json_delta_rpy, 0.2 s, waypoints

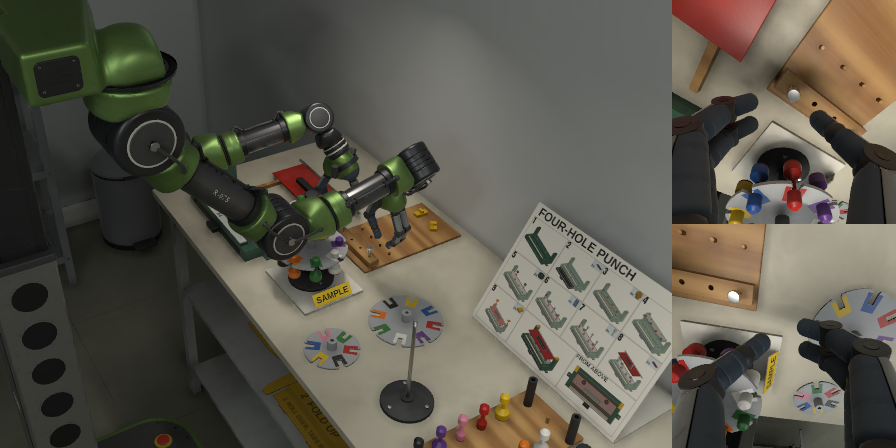R 655 -133 934, 1 0 -100, 28 -96 1, 24, tips 0 -21 145, 12 20 146, -12 20 146. L 657 63 903, -2 -1 -100, 52 -85 0, 46, tips 0 32 146, 12 -31 146, -12 -31 147. Base. Camera -256 -1315 2038, 45 68 -58, 84 -53 2

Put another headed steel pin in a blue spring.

{"right": {"position": {"x": 4.9, "y": -13.6, "z": -2.4}, "rotation": {"roll": 0.7, "pitch": 0.1, "yaw": -1.4}, "thumb": {"thumb_x": 0.0, "thumb_y": 0.5, "thumb_z": -0.1}, "index": {"index_x": 0.0, "index_y": -0.7, "index_z": 0.1}, "middle": {"middle_x": 0.0, "middle_y": 0.1, "middle_z": -0.1}}, "left": {"position": {"x": 3.2, "y": -10.8, "z": -4.7}, "rotation": {"roll": 0.6, "pitch": -1.1, "yaw": -1.3}, "thumb": {"thumb_x": 0.0, "thumb_y": -0.3, "thumb_z": 0.0}, "index": {"index_x": 0.0, "index_y": 0.2, "index_z": 0.0}, "middle": {"middle_x": 0.0, "middle_y": -0.2, "middle_z": 0.0}}, "base": {"forward": 0.0, "left": 0.1, "turn_left": 0.0}}
